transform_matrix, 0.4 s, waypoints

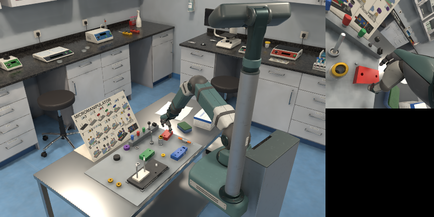R 715 -227 71, -2 -14 -99, 99 -15 0, 46, tips 15 5 124, 15 89 125, 6 44 74. Base. Camera -471 875 1125, 65 -58 -49, -67 -74 0
matrix: 0.150 0.988 -0.025 0.715 0.978 -0.152 -0.143 -0.227 -0.145 -0.003 -0.989 0.071; gripper: 0.046; thumb: 0.015 0.005 0.124; index: 0.015 0.089 0.125; middle: 0.006 0.044 0.074
base: 0.000 0.000 0.000

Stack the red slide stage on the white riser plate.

matrix: 0.176 0.984 -0.022 0.713 0.977 -0.177 -0.122 -0.226 -0.124 0.000 -0.992 0.032; middle: 0.006 0.043 0.074
